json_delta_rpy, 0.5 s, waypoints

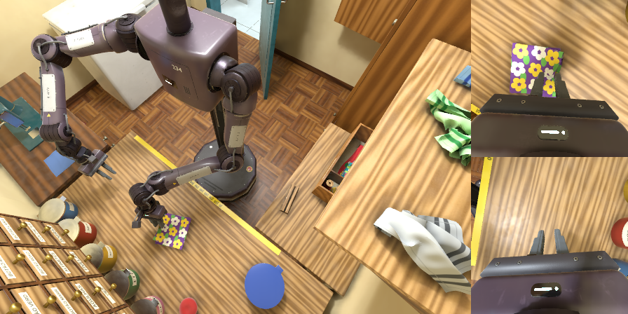R 519 -210 949, 2 42 -91, 97 20 11, 21. L 570 108 911, 30 25 -92, 37 -92 -13, 21. Base. Camera 481 486 1879, -33 -25 -91, -54 84 -4

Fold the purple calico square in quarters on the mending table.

{"right": {"position": {"x": -0.2, "y": 0.0, "z": 0.1}}, "left": {"position": {"x": -19.5, "y": 43.2, "z": 18.2}, "rotation": {"roll": -4.4, "pitch": -3.3, "yaw": -4.1}}}
